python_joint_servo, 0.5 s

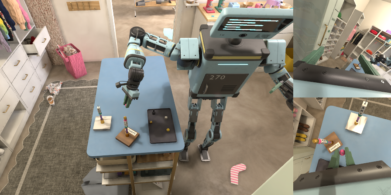R joints 73 119 -68 124 -102 68 69, 263 -615 207, 21 -31 -93, -83 -56 -1, 18. L joints 55 33 -11 135 -114 63 25, 445 117 429, 60 -80 -7, -76 -59 27, 110. Torso joints 490. Base. Camera 1045 -482 1046, -71 -1 -71, -1 100 -1
right.servo_j([1.274, 2.075, -1.181, 2.158, -1.773, 1.189, 1.204])
right.gripper.move(0.018)
left.servo_j([0.956, 0.581, -0.197, 2.356, -1.991, 1.098, 0.444])
left.gripper.move(0.110)
torso.move(0.490)
base.move(0.000, 0.000, 0.000)

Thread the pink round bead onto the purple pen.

right.servo_j([1.274, 2.034, -1.167, 1.794, -1.681, 1.201, 0.981])
right.gripper.move(0.014)
left.servo_j([0.960, 0.581, -0.197, 2.357, -1.991, 1.099, 0.447])
